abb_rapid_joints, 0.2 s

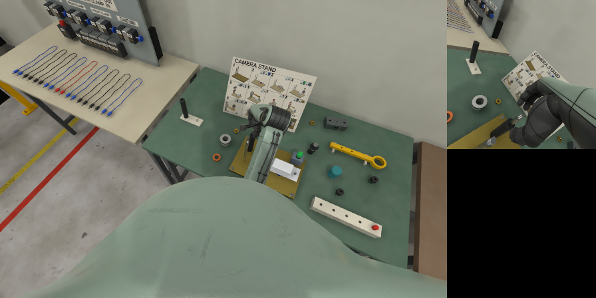R joints 26 12 108 16 -84 -22, 600 -170 213, 3 1 -100, 100 -1 3, 52, tips 19 20 149, 31 91 150, 8 91 150, -13 49 80. Torso joints 840. Base. Camera 95 -4 942, 49 -3 -87, -6 -100 0
MoveAbsJ [26.0,11.7,107.9,16.2,-84.4,-21.9], vmax, fine, tool0;
g_MoveTo 51.7;
Set_thumb [18.9,20.5,148.7];
Set_index [30.7,91.0,150.4];
Set_middle [8.2,91.4,150.0];
Set_ring [-13.3,48.5,79.7];
Set_torso [839.7];
Set_base [0.0,0.0,0.0];

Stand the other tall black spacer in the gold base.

MoveAbsJ [22.9,14.1,109.5,14.3,-87.9,-18.2], vmax, fine, tool0;
g_MoveTo 51.8;
Set_thumb [19.0,20.1,148.7];
Set_index [30.6,91.2,150.4];
Set_middle [8.2,91.6,150.0];
Set_ring [-13.3,48.7,79.3];
